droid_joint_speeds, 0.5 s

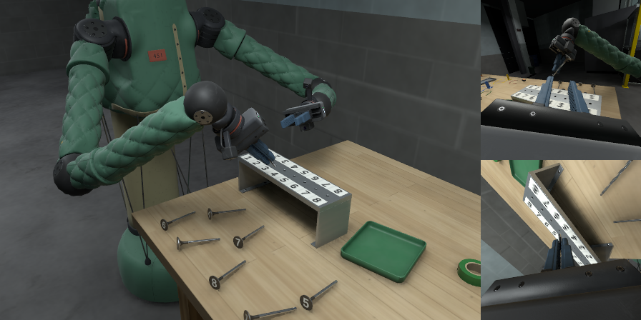R joints 52 30 -26 90 -101 91 72, 907 -192 182, 18 66 -73, -50 -58 -64, 5. L joints 51 39 -56 106 -56 17 -79, 819 -20 199, 35 -93 9, -87 -36 -33, 30. Torso joints 648. Camera 1508 -769 586, -69 57 -44, 64 76 -2

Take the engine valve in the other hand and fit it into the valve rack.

[-0.12, -0.01, 0.10, 0.26, -0.03, 0.04, 1.12, 1.00, 0.57, -0.22, -0.14, -0.08, -1.08, 1.11, 1.24, 0.73, 0.000]
